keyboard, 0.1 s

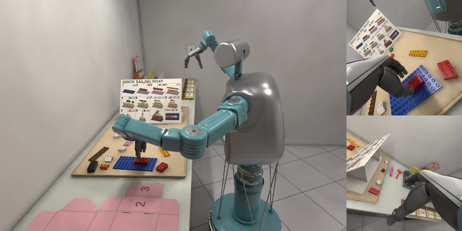R 130 293 1533, 0 100 0, -89 0 46, 96, tips 15 -12 123, 21 106 124, 4 106 125. L -177 544 842, -1 100 0, -18 0 -98, 40, tips 15 -19 125, 21 -75 126, 4 -74 126. Base. Camera 617, -2 40 92, 100 5 0

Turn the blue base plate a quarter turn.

L> z4
